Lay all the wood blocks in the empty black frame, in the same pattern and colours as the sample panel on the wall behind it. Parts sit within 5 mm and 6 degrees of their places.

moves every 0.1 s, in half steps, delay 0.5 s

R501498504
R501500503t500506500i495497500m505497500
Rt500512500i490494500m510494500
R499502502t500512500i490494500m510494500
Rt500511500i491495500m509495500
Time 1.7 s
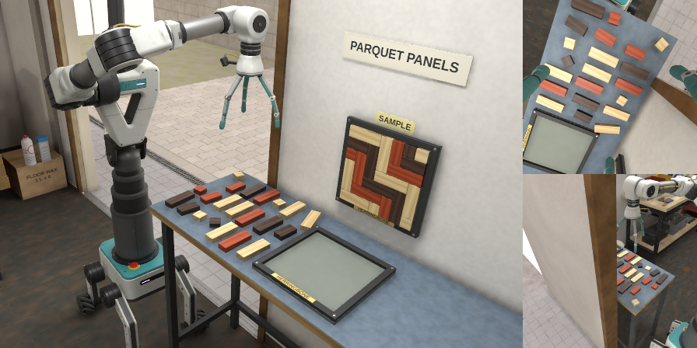C527 R494621578500600500577500564175t500404700i583548700m417548700e411563541

Rt500511500i490495500m510495500
Rt500511500i491495500m509495500
Rt500511500i491495500m509495500
Rt500511500i491494500m509494500
Rt500511500i491494500m509494500
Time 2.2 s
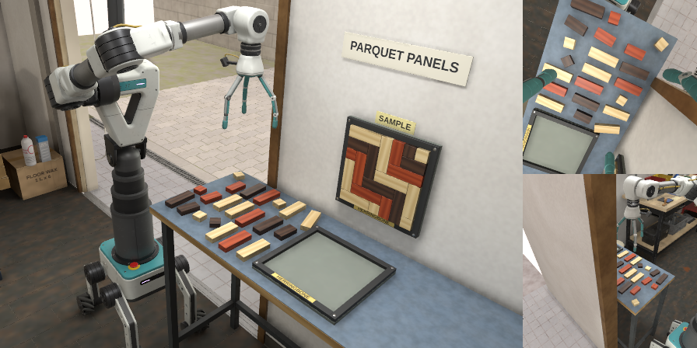C527 R494621578500600500577500564154t500417700i572542700m428542700e411563541

Rt500511500i490494500m510494500
R500496506t500511500i490495500m510495500
Rt500511500i490495500m510495500
Rt500512500i490494500m510494500
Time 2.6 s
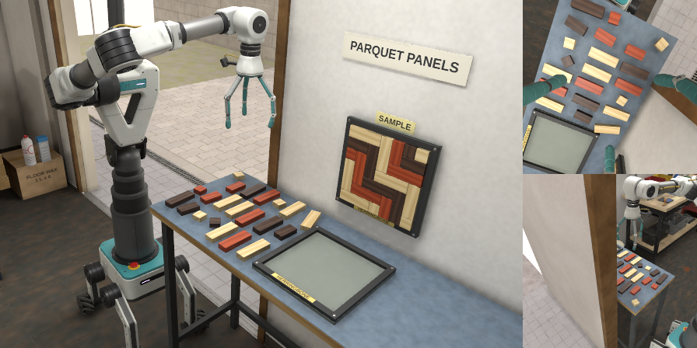C527 R494621578500600500577500564126t500432700i561535700m439535700e411563541

R501498504t500512500i490494500m510494500
Rt500512500i490494500m510494500
Rt500505500i490494500m510494500
Rt500505500i495497500m505497500
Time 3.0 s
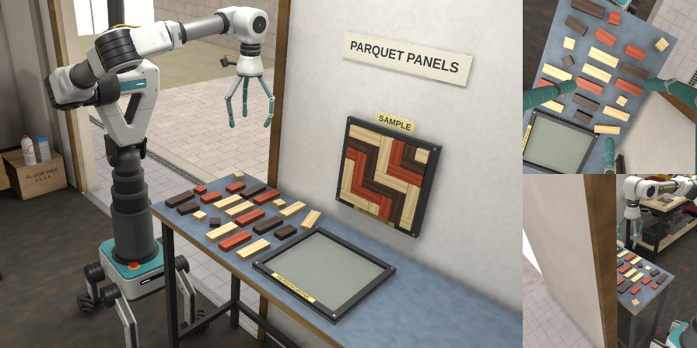C527 R494621578500600500577500564097t500446700i548528700m452528700e411563541

Rt500502500i499499500m501499500
Rt500512498i488493497m512493497
Rt500505499i494496499m506496499 B500497504
Rt500499500i500501500m500501500 B501492511
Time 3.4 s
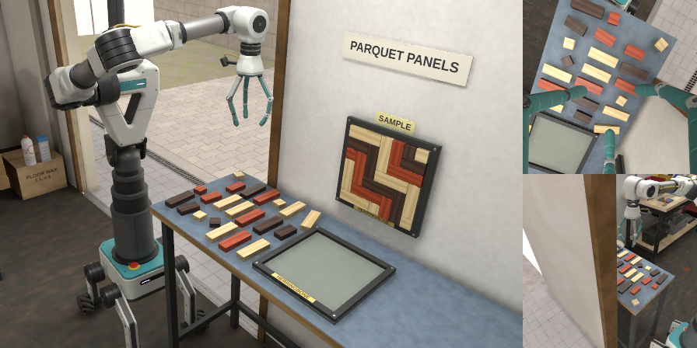C527 R494621578500600500577500564071t500460700i537521700m463521700e412563541

Ri506503501m494503501 B501487518
B501482525
B502477532
B503473538
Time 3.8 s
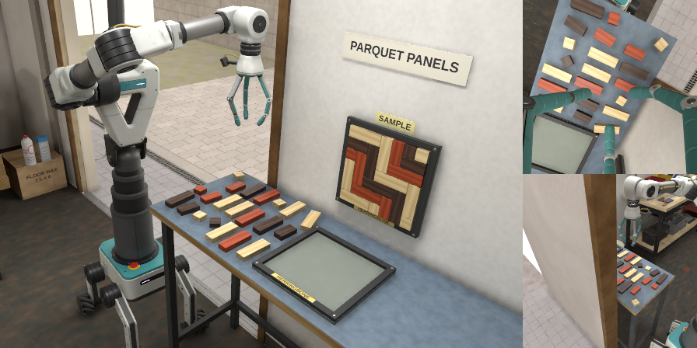C527 R494621578500600500577500564047t500470699i526515698m474515698e412563541

B504469544
B504464550
B505460556
B505457561
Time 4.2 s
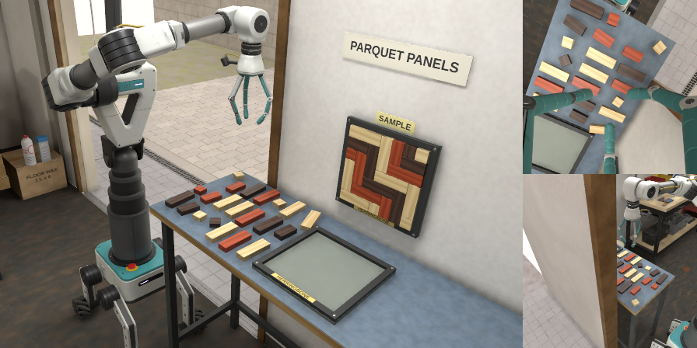C527 R494621582500600500573500568055t500466699i530517699m470517699e413563538

B506454566
B507451570
B508448574
B508446577
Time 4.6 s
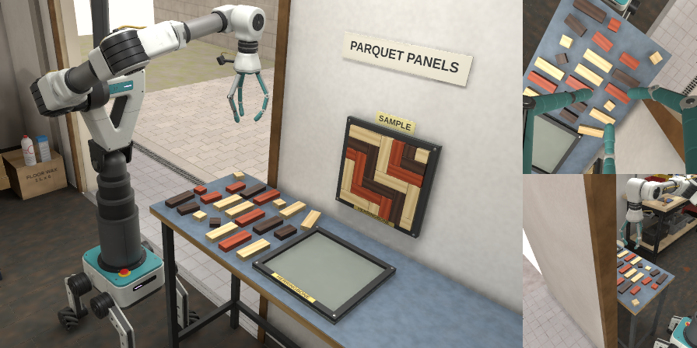C527 R491621588500600500563500578055t500466699i530517699m470517699e418563533

B508444579
B508443581
B508442583
B508442583
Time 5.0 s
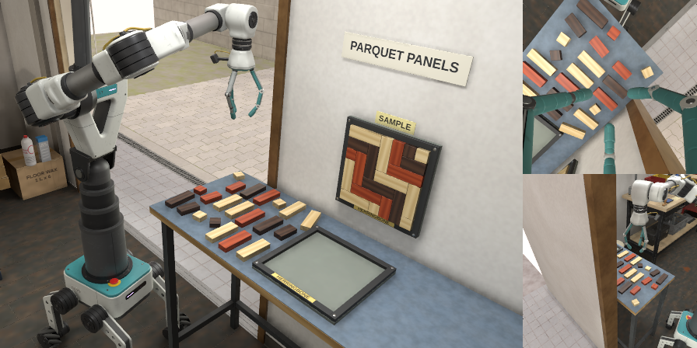C527 R486621596500600500545500589055t500466699i530517699m470517699e426563527

B509442583
B509442583
B509442582
B508443580
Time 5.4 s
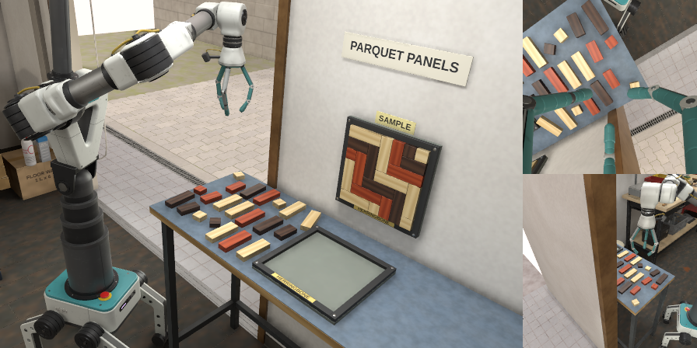C527 R477621604500600500522500598055t500466699i530517699m470517699e436563523

B508445578
B507447576
B507450572
B506453568
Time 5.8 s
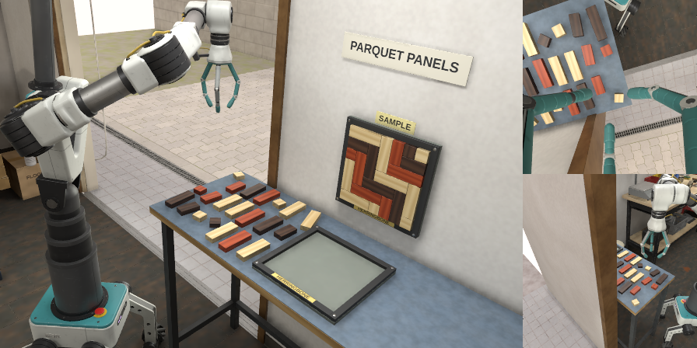C527 R467621610500600500497500600055t500466699i530517699m470517699e447563521

B506456563
B505458558
B505462553
B504467548
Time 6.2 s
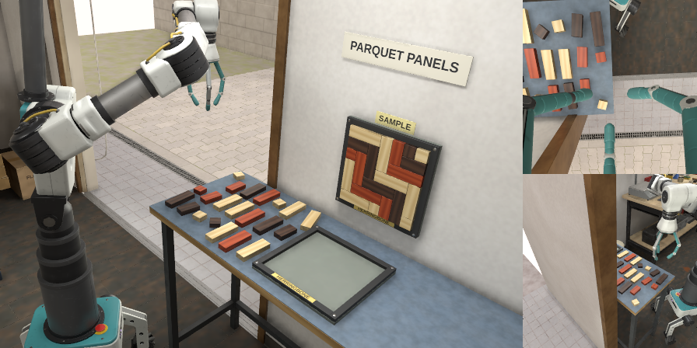C527 R457621612500600500473500596055t500466699i530517699m470517699e458563522

B503471541
B502475534
B502480528
B502485522
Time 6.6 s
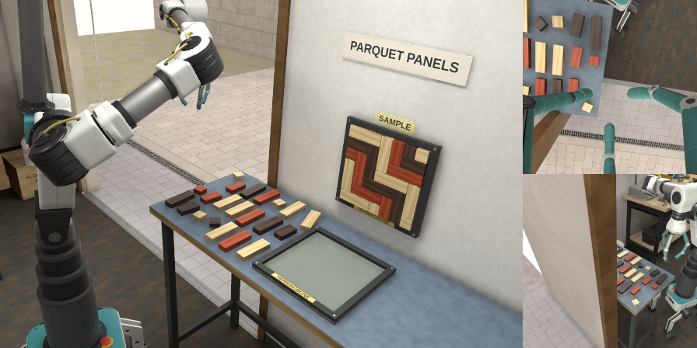C527 R448621613500600500456500590055t500466699i530517699m470517699e465563524

B501490514
B500495507
hold
hold
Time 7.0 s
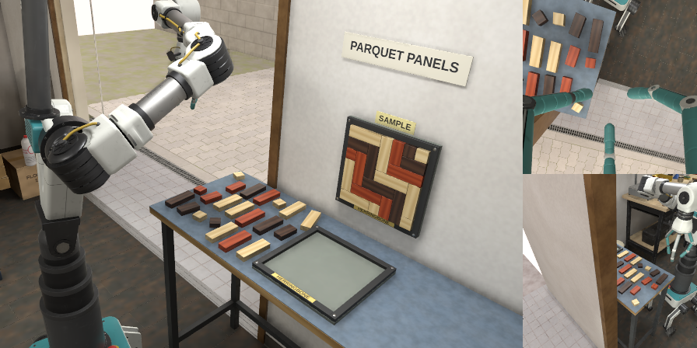C527 R442621612500600500445500584055t500466699i530517699m470517699e470563527

hold
hold
hold
R505510485500506500500
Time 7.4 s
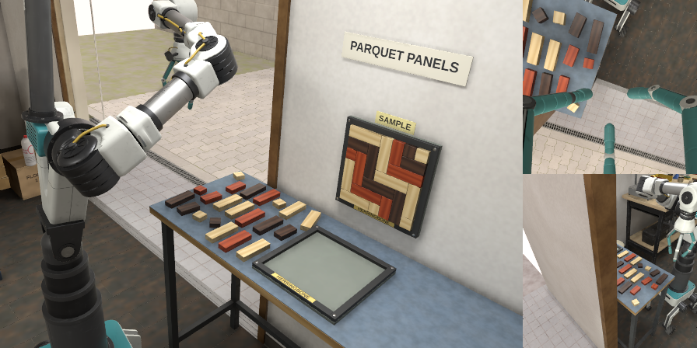C527 R441621612500600500442500582055t500466699i530517699m470517699e471563527

R512526468500512500500
R528550438500520500500
R540570412500526500500e573520422
R550584394500530500500e581524402
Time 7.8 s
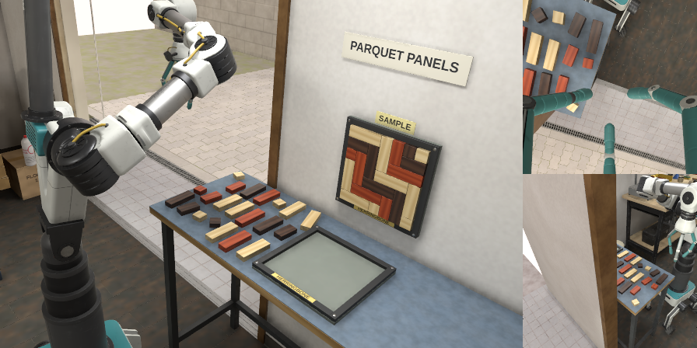C527 R440621612500600500442500582055t500466699i530517699m470517699e471563527

R553590387500532500500e577526396
R553592385500534500500e572530393
R551594386498534499500e565536393
R551594386497534501500e557538394
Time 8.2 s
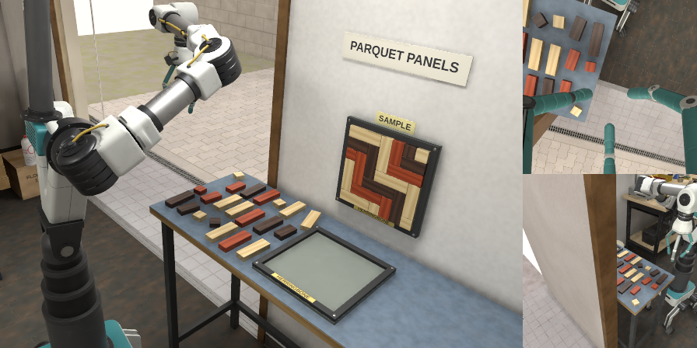C527 R443625608500600500447500585055t500466699i530517699m470517699e476564523

R550594388497534501500
R553594387498534499500
R553592387500532500500
R553592387500532500500e534554381
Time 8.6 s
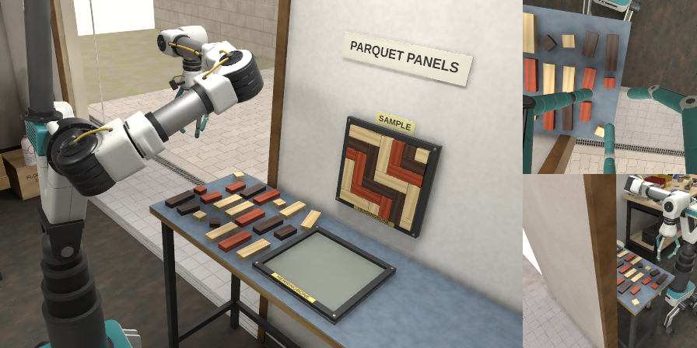C527 R453641587500600501466499594055t500466699i530517699m470517699e492569501

R552592388500532500500e526554378
R550592388498534499500e518554382
R550590390498534499500e511560378
R548580396498534499500e503560384
